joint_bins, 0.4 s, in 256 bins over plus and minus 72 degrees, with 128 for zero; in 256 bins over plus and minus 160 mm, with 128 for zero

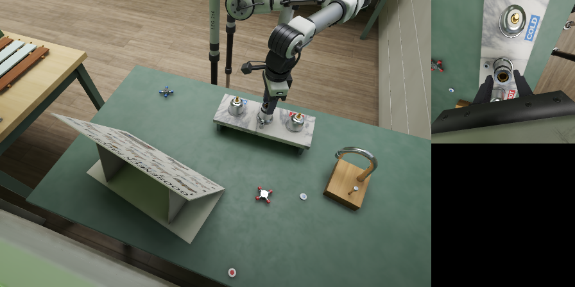R joints -94 103 82 123 74 89 36, 582 200 144, 0 0 -100, -91 -40 0, 44. Torso joints 591. Base. Camera 1125 220 719, -51 -19 -84, -34 94 0

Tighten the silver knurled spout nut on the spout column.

127 136 132 128 123 120 51 102 127 128 128 128
